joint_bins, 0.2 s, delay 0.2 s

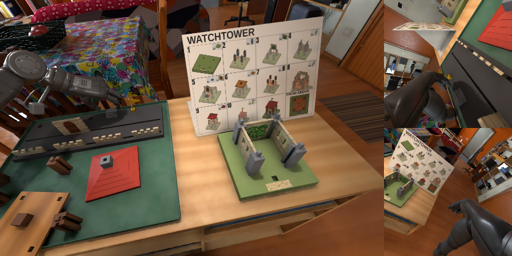R joints 150 81 -78 100 -79 104 -169, 429 -431 307, 0 0 -100, 98 22 0, 96, tips 15 -12 123, 21 106 124, 4 106 125, -13 107 122, -28 104 102. L joints 100 68 -70 78 109 -66 -71, 632 409 62, 34 12 -93, -34 94 0, 54, tips 15 -12 125, 24 -81 125, 6 -80 125, -10 -40 66, -22 -39 59. Torso joints 88. Base. Camera 250 16 421, 65 16 -74, 17 -98 -6

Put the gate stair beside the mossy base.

128 128 128 128 128 128 128 255 128 128 128 128 128 128 128 128 128 128 128 128 128 128 128 123 128 128 128 128 133 126 142 128 128 128 128 128 128 128 128 128 128 128 128 128 128 128 128 128 128 128
